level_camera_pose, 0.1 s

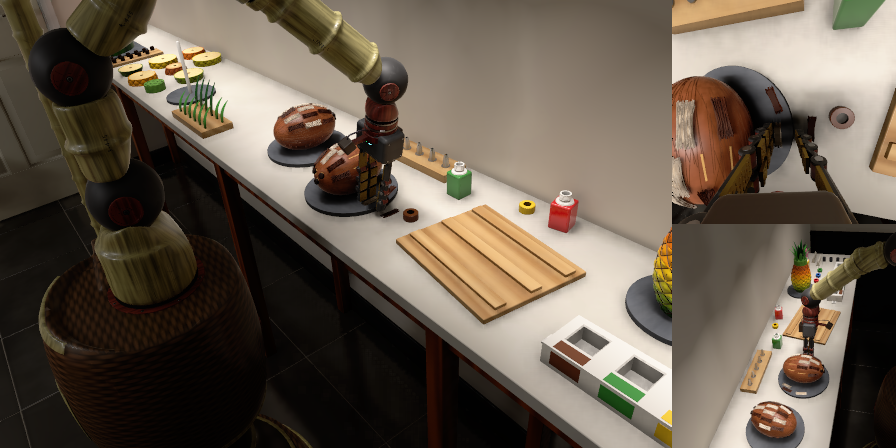R 16 626 1032, -13 97 18, 58 22 -78, 36. Base. Camera 1510, -6 55 83, 99 11 0
R504656508487597518558522422036 B500500500

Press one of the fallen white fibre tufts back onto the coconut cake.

R504657508
